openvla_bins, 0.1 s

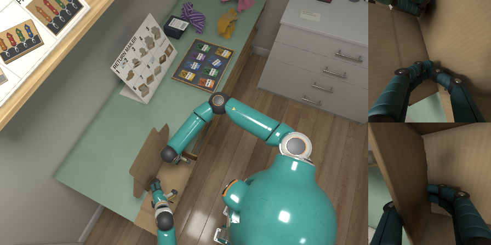R -25 165 1223, 16 13 98, -41 91 -6, 3, tips 0 -18 145, 12 2 140, -12 4 140. L -130 295 1139, -24 -40 89, 40 79 46, 0, tips 0 1 144, 12 -2 146, -12 -2 145. Base. Camera 2032, -5 -43 -90

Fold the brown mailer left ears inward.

128 128 128 128 128 128 0 128 128 128 128 128 128 128 128 128 128 130 115 127 132 136 0 128 128 128 128 128 128 128 128 128 128 128 128
